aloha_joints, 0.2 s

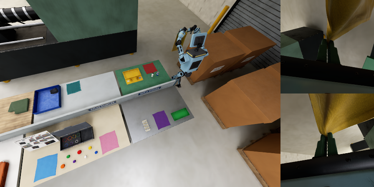R joints 121 23 -70 66 -110 94 -131, 633 -185 569, 62 1 -79, 14 98 11, 4. L joints 127 8 -80 56 -104 90 -58, 631 64 567, 61 -1 -79, -76 26 -59, 5. Torso joints 502. Base. Camera -1040 1727 1829, 39 -21 -90, -37 -93 6
[2.222, 0.142, -1.401, 0.973, -1.810, 1.565, -1.018, 0.04, 2.120, 0.407, -1.220, 1.156, -1.920, 1.648, -2.278, 0.04, 0.502, 0.000, 0.000, 0.000]

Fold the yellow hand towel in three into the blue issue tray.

[2.222, 0.144, -1.401, 0.976, -1.810, 1.565, -1.016, 0.06, 2.121, 0.407, -1.220, 1.156, -1.920, 1.648, -2.278, 0.06, 0.502, 0.057, 0.001, 0.002]
